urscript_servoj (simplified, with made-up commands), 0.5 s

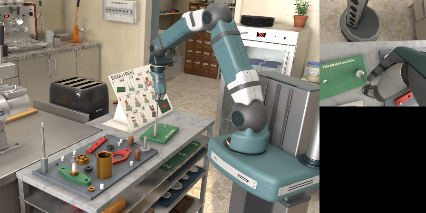R joints 84 27 94 59 -157, 91 -534 210, -17 -58 -80, 23 77 -60, 4, tips 15 33 124, 16 60 125, 6 44 70. Torso joints 708. Base. Camera 809 715 670, -48 -82 -33, -87 49 6
servoj([1.4610, 0.4709, 1.6454, 1.0273, -2.7428])
rq_move(245)
set_thumb([0.015, 0.033, 0.124])
set_index([0.016, 0.060, 0.125])
set_middle([0.006, 0.044, 0.070])
set_torso([0.708])
set_base([0.000, 0.000, 0.0000])

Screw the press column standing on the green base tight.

servoj([1.4420, 0.5741, 1.4781, 1.0859, -1.6837])
rq_move(255)
set_thumb([0.018, 0.046, 0.120])
set_index([0.018, 0.049, 0.121])
set_middle([0.006, 0.044, 0.064])
set_base([0.000, 0.000, -0.0002])
